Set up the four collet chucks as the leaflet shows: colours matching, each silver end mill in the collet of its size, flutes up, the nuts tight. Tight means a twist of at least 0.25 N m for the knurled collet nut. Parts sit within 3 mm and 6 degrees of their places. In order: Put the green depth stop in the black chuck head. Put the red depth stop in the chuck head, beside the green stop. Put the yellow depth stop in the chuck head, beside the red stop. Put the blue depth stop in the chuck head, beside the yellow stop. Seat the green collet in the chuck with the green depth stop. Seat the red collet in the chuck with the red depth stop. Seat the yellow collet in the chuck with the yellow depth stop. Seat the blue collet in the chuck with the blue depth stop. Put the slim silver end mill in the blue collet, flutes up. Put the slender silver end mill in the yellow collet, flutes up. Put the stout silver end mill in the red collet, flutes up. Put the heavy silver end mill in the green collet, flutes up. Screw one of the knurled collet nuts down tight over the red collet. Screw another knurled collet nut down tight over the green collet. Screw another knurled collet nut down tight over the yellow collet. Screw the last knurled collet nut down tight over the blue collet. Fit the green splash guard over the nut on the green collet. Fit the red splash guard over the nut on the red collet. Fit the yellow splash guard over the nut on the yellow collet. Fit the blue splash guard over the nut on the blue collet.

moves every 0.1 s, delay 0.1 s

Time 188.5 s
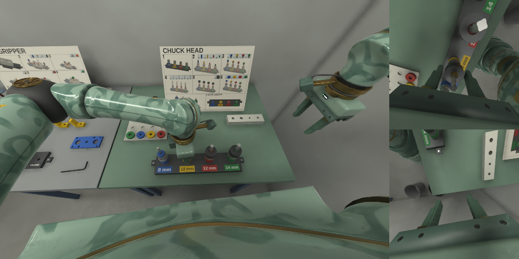C557 R587583311500600499489501599058e637535260 L494610298500600500523500403051e422547302

L500500499500470499500
L500500500500489500500
hold
hold
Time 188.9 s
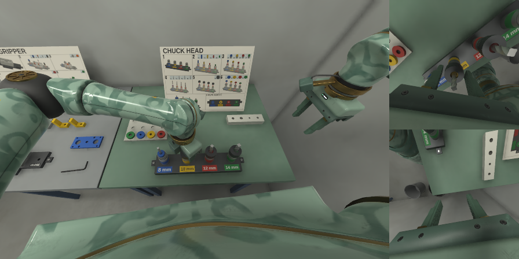C557 R587583311500600499489501599058e637535260 L494610298501600500565500424051e422545302

L499500499
L499500499500500500480
hold
hold
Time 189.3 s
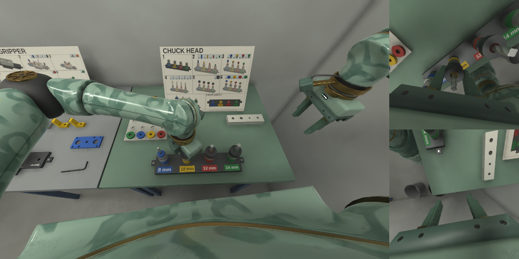C557 R587583311500600499489501599058e637535260 L494611298501600500565500424040e422545302

hold
L500500500500504500500
L500500500500523500500
L500500500500543500500
L500500500500552500500e499514497
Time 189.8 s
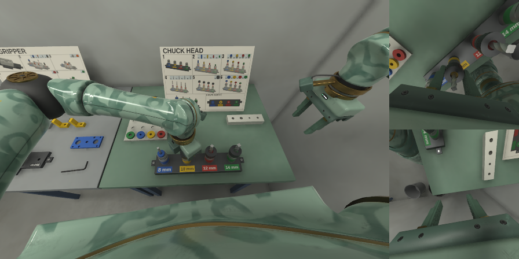C557 R587583311500600499489501599058e637535260 L494611298501600500553500415040e422545302

L500500500500554500500
L500500500500555500500
L500500500500555500500e499515497
L500500499500555500500
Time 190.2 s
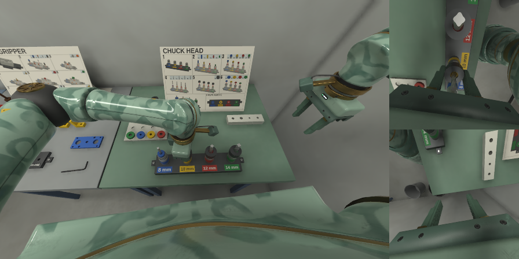C557 R587584311500600499489501599058e637535260 L494611298501600500476500403040e421551301

L500500499501554500500
L500500499501554500500e500515495
L500500499501555500500
L500500499500555500500
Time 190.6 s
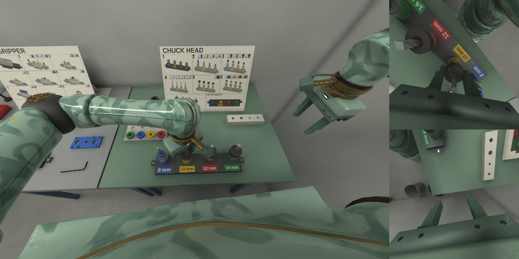C557 R587583311500600499489501599058e637535260 L494610298500600500413500451040e421557299

L500500499500555500500e501516495
L499500499500554500500
L499500499500554500500
L499500499500555500500e502516493
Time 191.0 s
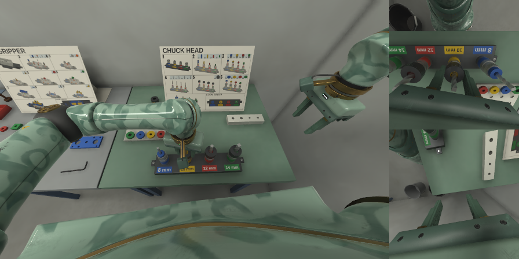C557 R587583311500600499489501599058e637535260 L494610298500600500405500530040e421563297

L499500499500555500500
L499500499500555500500
L499500499500553500500e503515493
L499500499500544500500
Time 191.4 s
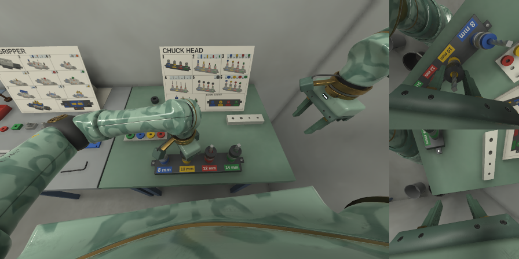C557 R587583311500600499489501599058e637535260 L494610298500600500457500590040e422569294

L499500499500535500500
L499500499500531500500
L499500499500528500500e502510495
L499500499500519500500
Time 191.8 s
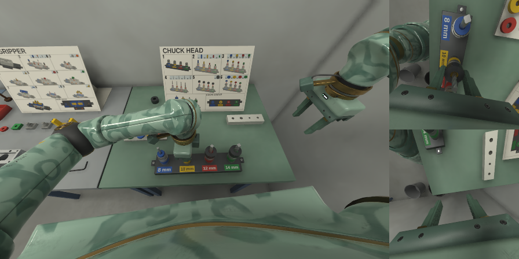C557 R587583311500600499489501599058e637535260 L494610298500600500511500599040e424574292

hold
hold
L500500499500502500517
hold
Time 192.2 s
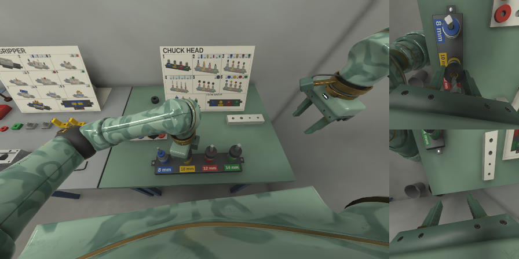C557 R587583311500600499489501599058e637535260 L494610298500600500526500597041e424575291

hold
hold
L500497499
L500486499
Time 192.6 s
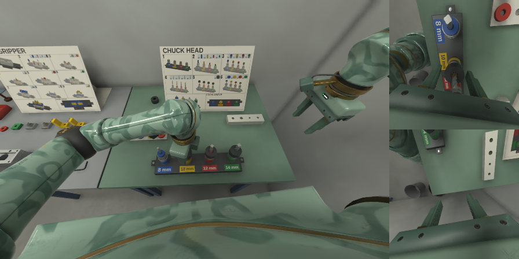C557 R587583311500600499489501599058e637535260 L494610298501600500527500596058e424575291

L500474500
L500464500
L500460500
L500467500
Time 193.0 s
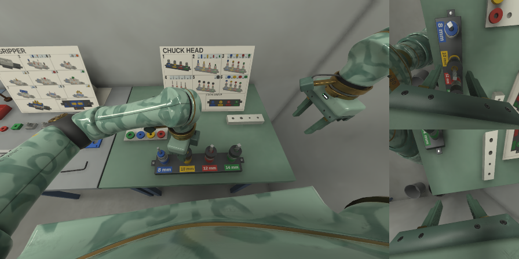C557 R587583311500600499489501599058e637535260 L494601298501600500527499596058e424566296

L500478499
L500489500
L500496500
hold
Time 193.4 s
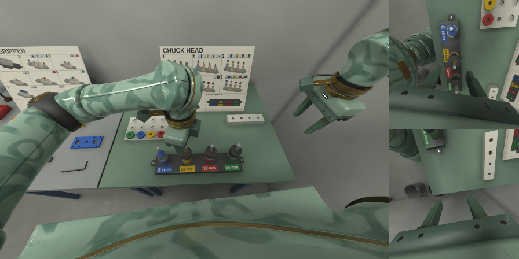C557 R587583311500600499489501599058e637535260 L494590298500600500527500596058e424555300

hold
B500501496
B500505485
B500510469
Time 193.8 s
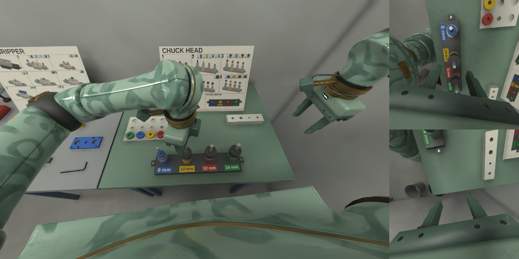C557 R587583311500600499489501599058e637535261 L494590298500600500527500596058e424555300

B499515453
B499518442
B500520435
B501522431
